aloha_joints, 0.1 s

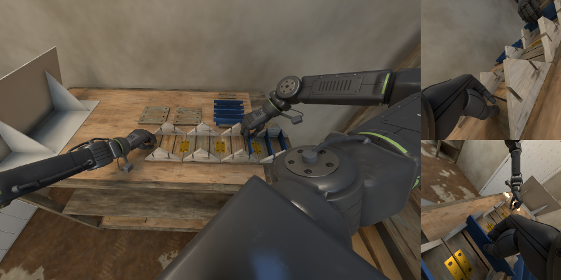R joints 60 118 -85 120 135 -49 -82, 276 -421 83, 2 2 -100, 51 86 3, 0, tips 13 33 104, 18 47 105, 3 44 105, -11 40 102, -23 42 91. L joints 92 4 -127 74 45 11 53, 534 -162 37, 10 -41 -91, -22 88 -42, 0, tips 13 -31 105, 13 -49 105, 5 -37 62, -8 -34 56, -18 -33 50. Torso joints 721. Base. Head -44 50. Camera 105 -56 526, 46 -44 -77, -70 -72 0
[1.606, 0.074, -2.210, 1.295, 0.787, 0.197, 0.923, 0.00, 0.013, -0.031, 0.105, 0.013, -0.049, 0.105, 0.005, -0.037, 0.062, -0.008, -0.034, 0.056, -0.018, -0.033, 0.050, 1.048, 2.061, -1.484, 2.098, 2.349, -0.860, -1.426, 0.00, 0.013, 0.033, 0.104, 0.018, 0.047, 0.105, 0.003, 0.044, 0.105, -0.011, 0.040, 0.102, -0.023, 0.042, 0.091, 0.721, 0.000, 0.000, 0.000, -0.773, 0.880]

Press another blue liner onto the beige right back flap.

[1.596, 0.071, -2.211, 1.285, 0.785, 0.199, 0.920, 0.16, 0.010, -0.018, 0.106, 0.013, -0.049, 0.105, 0.005, -0.036, 0.062, -0.008, -0.034, 0.056, -0.018, -0.033, 0.050, 1.039, 2.053, -1.485, 2.099, 2.333, -0.846, -1.417, 0.00, 0.011, 0.043, 0.100, 0.017, 0.041, 0.103, 0.003, 0.041, 0.104, -0.010, 0.038, 0.100, -0.023, 0.042, 0.091, 0.721, 0.000, 0.000, 0.000, -0.773, 0.880]
